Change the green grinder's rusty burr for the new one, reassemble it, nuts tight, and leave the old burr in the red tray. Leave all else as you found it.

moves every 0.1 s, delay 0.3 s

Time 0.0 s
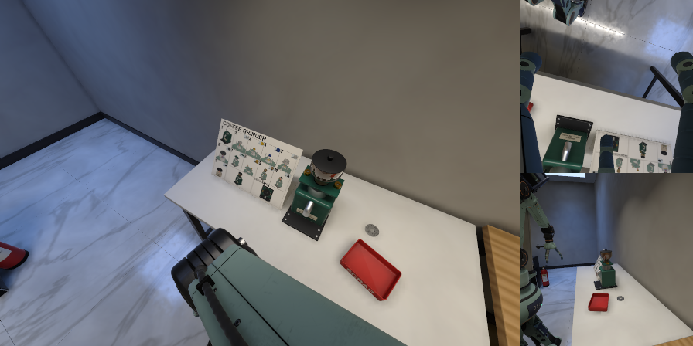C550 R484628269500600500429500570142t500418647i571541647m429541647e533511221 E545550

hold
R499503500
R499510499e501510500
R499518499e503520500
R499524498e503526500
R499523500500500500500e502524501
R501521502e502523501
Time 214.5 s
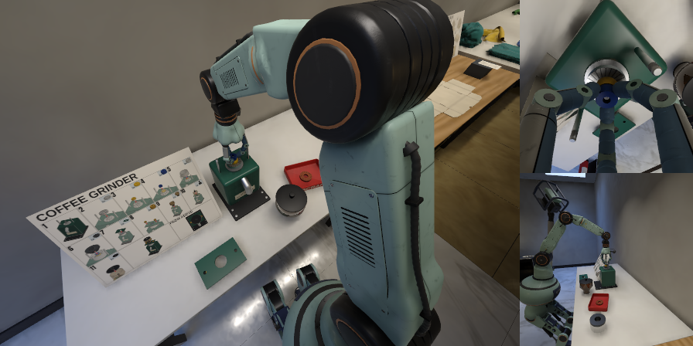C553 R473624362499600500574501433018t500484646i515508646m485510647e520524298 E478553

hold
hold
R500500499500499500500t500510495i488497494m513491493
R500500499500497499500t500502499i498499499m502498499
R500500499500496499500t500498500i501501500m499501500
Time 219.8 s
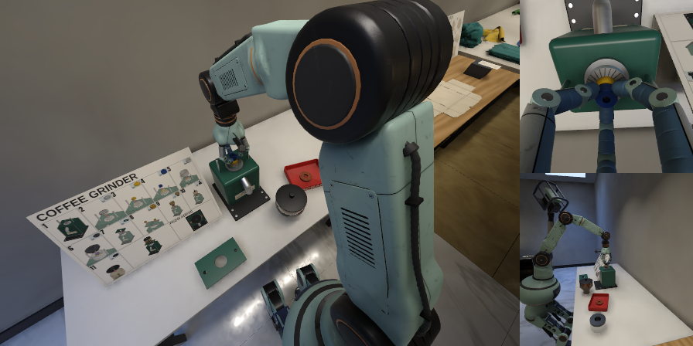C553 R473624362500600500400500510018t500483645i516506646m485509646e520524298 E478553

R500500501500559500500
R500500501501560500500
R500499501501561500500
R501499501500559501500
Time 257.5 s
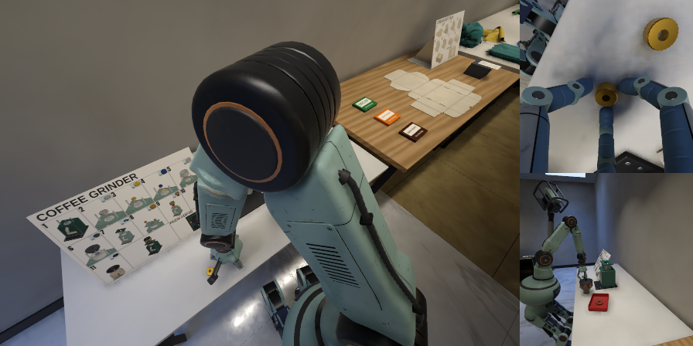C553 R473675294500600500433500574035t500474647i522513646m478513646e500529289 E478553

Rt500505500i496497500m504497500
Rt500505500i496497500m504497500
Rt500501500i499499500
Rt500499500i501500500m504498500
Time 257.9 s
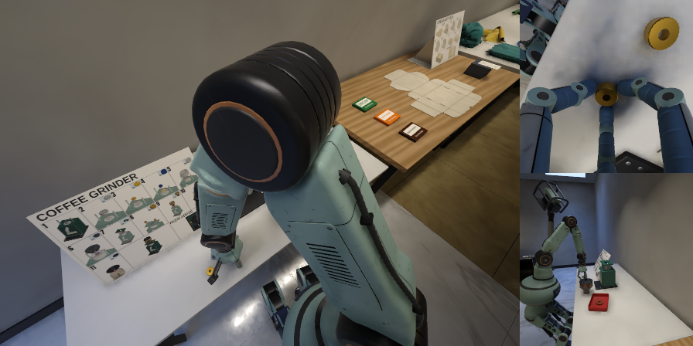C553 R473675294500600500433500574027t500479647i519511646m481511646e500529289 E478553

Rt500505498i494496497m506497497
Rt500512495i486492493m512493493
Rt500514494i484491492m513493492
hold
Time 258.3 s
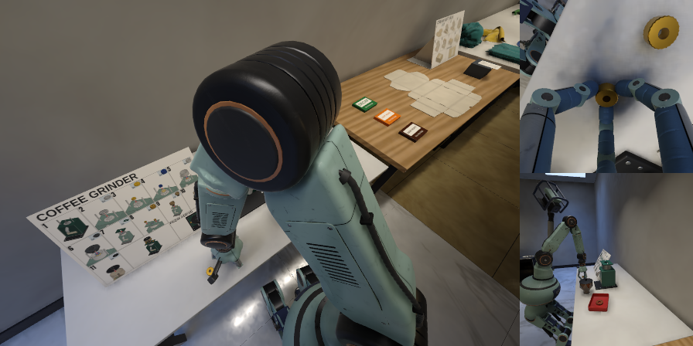C553 R473675294500600500433500574023t500481647i518510647m484509647e500529290 E478553

R500492500500497500500
R501482501500493500500t500511495m512492494
R502470509500483500500
R503460519500472499500t500512494i485491492m512491493
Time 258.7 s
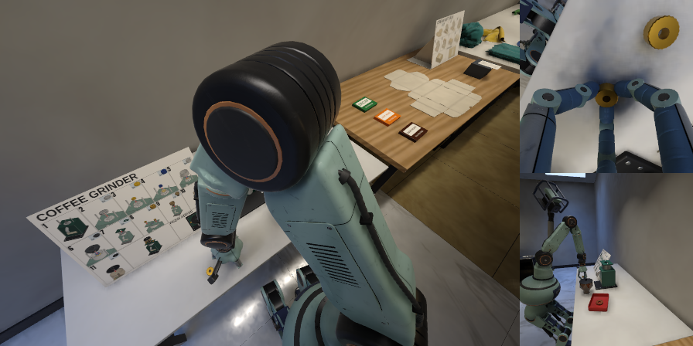C553 R473675294500600500433500574019t500483646i516509646m486509646e500529290 E478553

R504455526500466499500t500514493i483490490m515490491
R506455531500464500500t500515492i481489489m517489489
R506456533500463500500t500516492i481488489m518489489
R506455534501462499500
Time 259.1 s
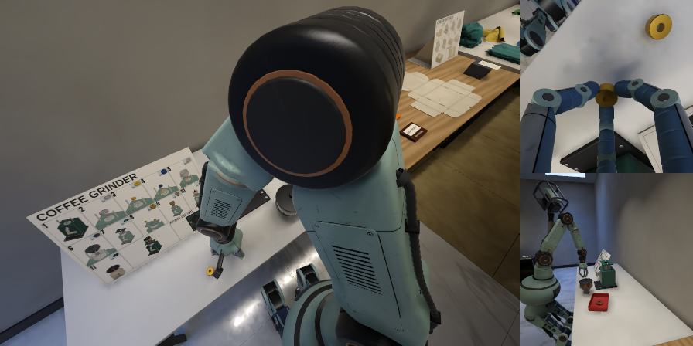C553 R474663298500600500416500555019t500483646i516509646m485509646e510522286 E478553

R505455534501461499500
R505456533500462499500
R506456534500462499500
R506457534500463499500
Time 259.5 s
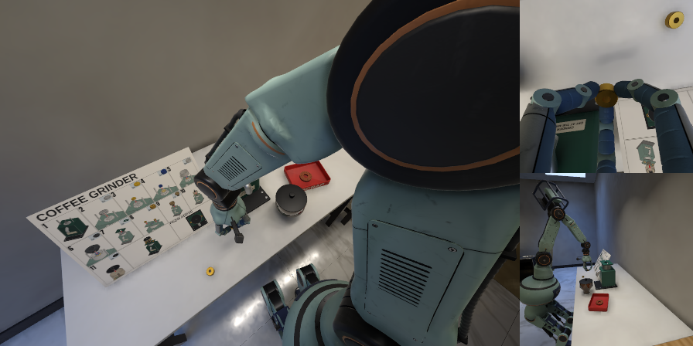C553 R476643312499600500400499503019t500483646i516509646m485509646e525515281 E478553

R506460537501463499500
R507463541501462500500
R508469544500463500500
R508473549500462499500
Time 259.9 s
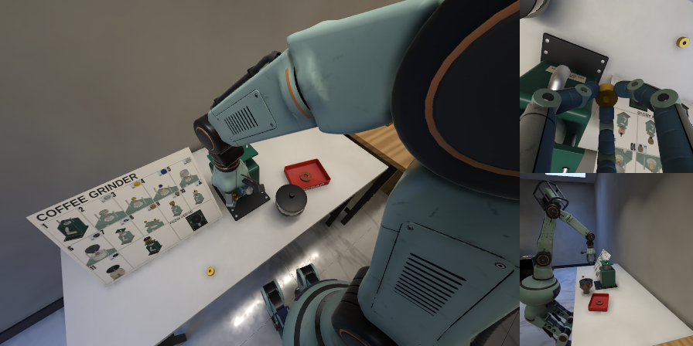C553 R478624327500600499414500449019t500483646i516509646m485509646e532512278 E478553

R508480552500462499500
R509487553501462499500
R509497550501463500500
R507507545500465500500
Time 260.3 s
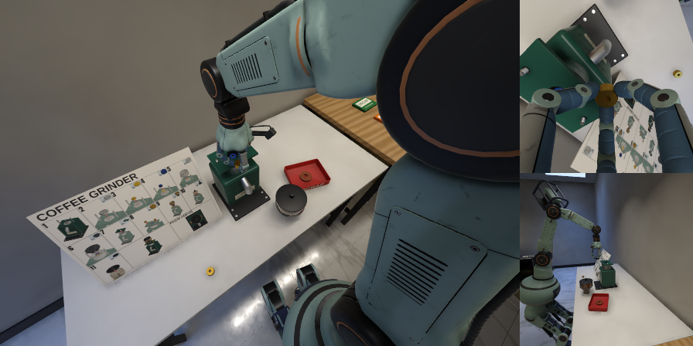C553 R481609346500600499454499411019t500483646i516509646m485509646e531514282 E478553

R504516530501470500500
R502522512501478500500
R501516500501488500500
hold
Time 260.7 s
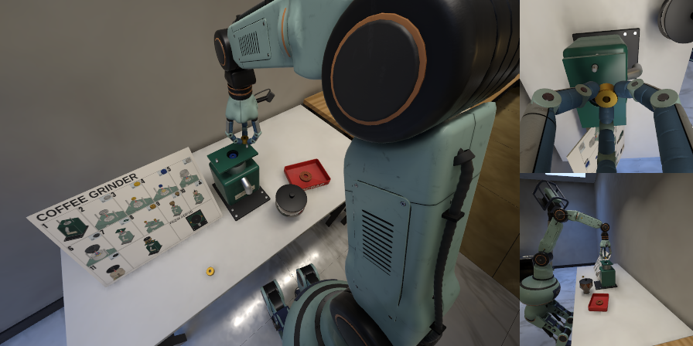C553 R485607368500600499507499400019t500483646i516509646m485509646e526520295 E478553

R499501500
hold
hold
R500500499
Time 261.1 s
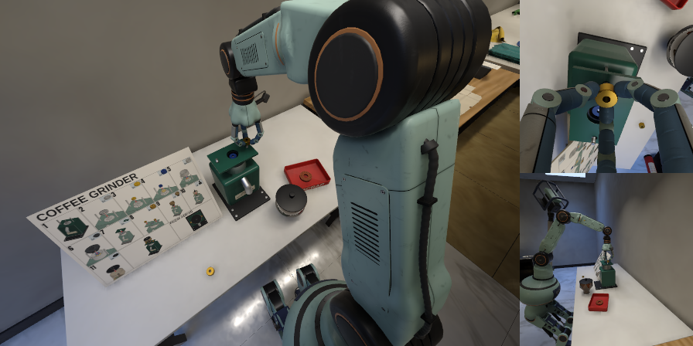C553 R485613371500600500529500404019t500483646i516509646m485509646e525522299 E478553

hold
R500501500
R500502500
R500503500i482487489m517488489
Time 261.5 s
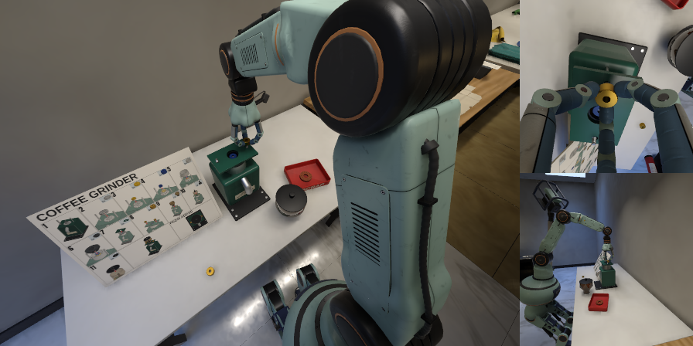C553 R485614371500600500528500404019t500483646i516509646m485509646e525522298 E478553

R500504500
R500504500
R500504500
R500504500
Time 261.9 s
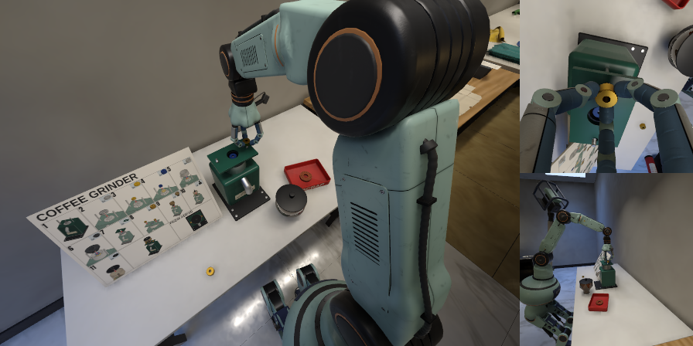C553 R485615371500600500528500404019t500483646i516509646m485509646e525523299 E478553

R500504500
R500504500
R499503500
R500500500
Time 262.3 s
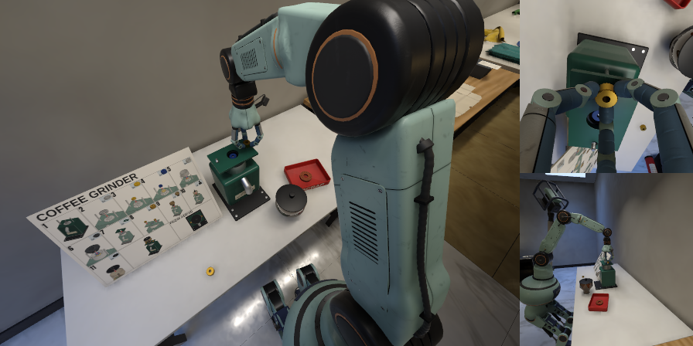C553 R485616371500600500528500404019t500483646i516509646m485508646e525523299 E478553

hold
hold
hold
hold
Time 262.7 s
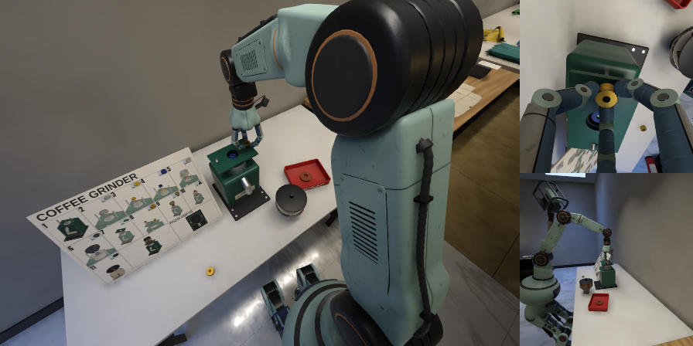C553 R485617371500600500528500404019t500483646i516509646m485508646e525523299 E478553

hold
R499500500500503500500
R499501500500508500500
R500501501500516500500
R500501501500525500500i480489489m516487490
R500502501500538500500
R500502500500551500500
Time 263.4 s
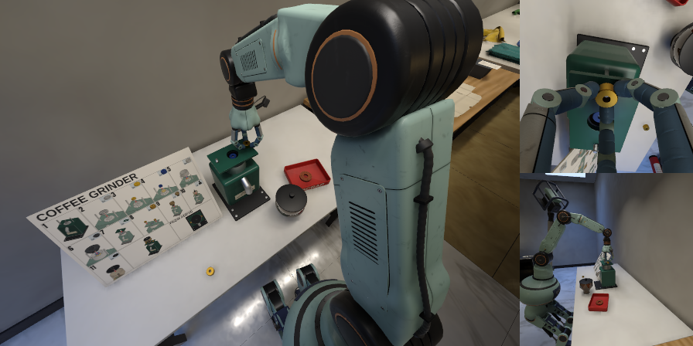C553 R485617370500600500523500403019t500483646i516508646m486509646e524523299 E478553

R500501500500556500500
R500501500500558500500
R500502500500558501500
R500502500501558501500
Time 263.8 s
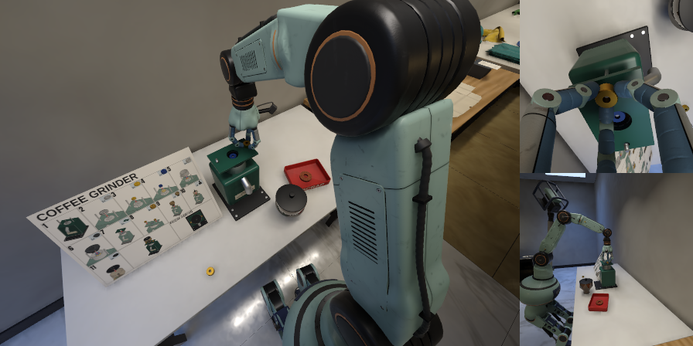C553 R485617371500600500469500405019t500483646i516509646m485508646e524523300 E478553

R500501500500557500500
R500502500500558500500
R501502500500558500500
R501501500500557500500
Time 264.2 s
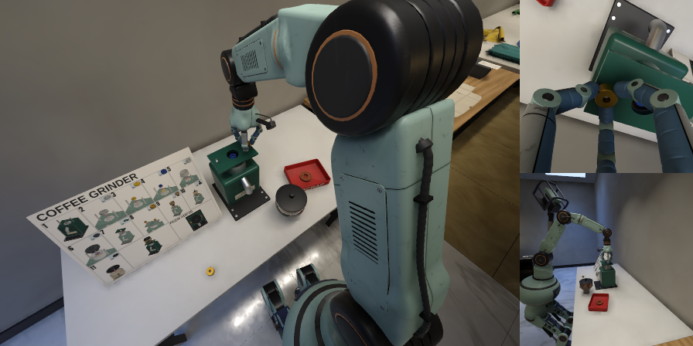C553 R485617371500600500408500462019t500483646i515509646m485508646e525523299 E478553

R500502500500557500500
R500502500500558500500i482488489m517488489
R500501500500557501500
R500502499501557500500
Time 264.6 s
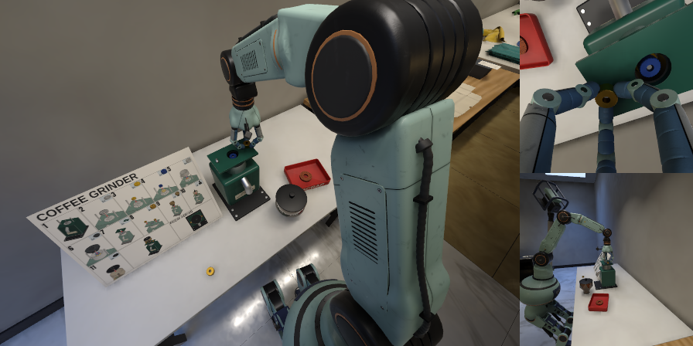C553 R485617371500600500411500545019t500483646i515509646m485508646e525523299 E478553

R500502499501557500500
R500502499500559500500
R500502499500558501500
R500502499500558500500
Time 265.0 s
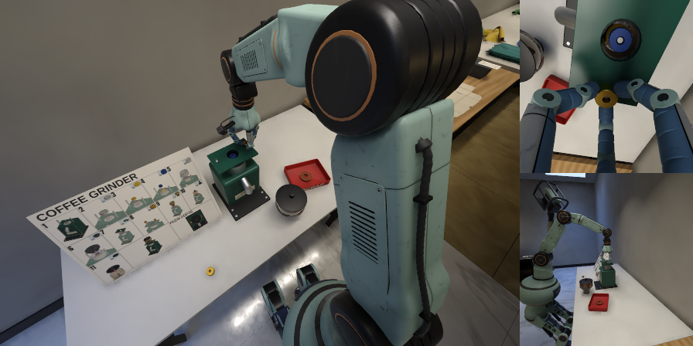C553 R485617370500600500476500597018t500483646i515509646m485508646e524523299 E478553

R500501499500557500500
R499502500500558500500
R499502500500557500500
R499501500500557500500
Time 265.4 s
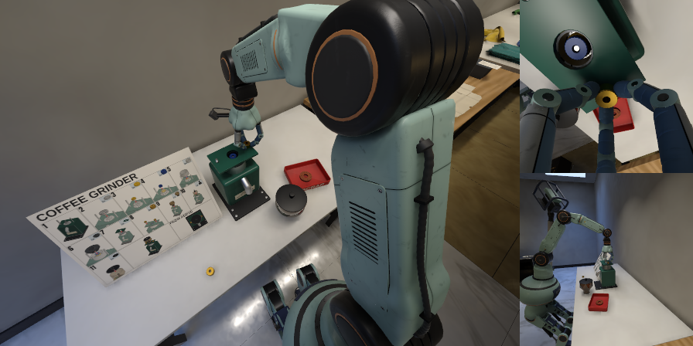C553 R485617370500600500559500581018t500483646i516509646m485508646e524523299 E478553

R499502500501558500500
R499502500501559500500
R499501500500558500500
R499502500500553500500
